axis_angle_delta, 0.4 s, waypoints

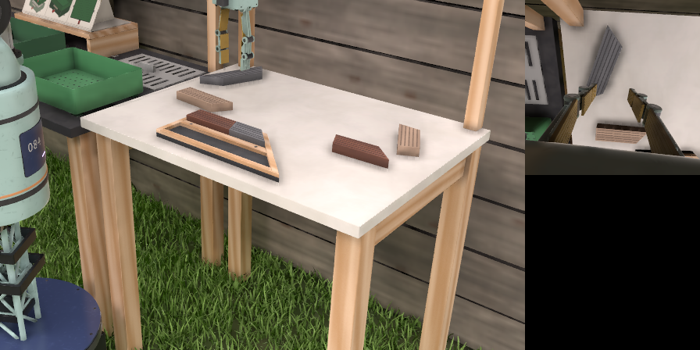R 557 526 88, 0 -2 -100, 80 -60 1, 80. Base. Camera 899 -1517 726, -11 89 -45, 99 13 2

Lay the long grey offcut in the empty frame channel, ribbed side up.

position: 0.0 5.8 -1.7; rotation: 0.08 -0.01 -1.00 14.9
base: 0.0 0.0 0.0
